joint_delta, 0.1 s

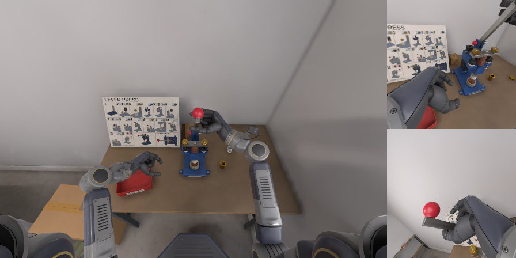R joints 7 7 -8 103 84 -52 11, 483 0 370, 1 100 -1, 98 0 20, 28, tips 16 17 124, 15 77 126, 6 43 74, -10 40 66, -21 39 60. L joints 3 -8 17 114 47 -78 -4, 401 148 171, 0 -64 -77, -100 1 0, 23, tips 15 -20 124, 15 -73 125, 6 -43 74, -10 -40 66, -22 -39 60. Torso joints 653. Base. Head 0 49. Camera 110 0 752, 66 0 -75, 0 -100 0

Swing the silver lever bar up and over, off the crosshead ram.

R498575495473399484687497t500503500i499500500m500500500r499500500l501500500 L500500500501500500500501t501500500i500500500m500500500r500500500l500500499 B500500500
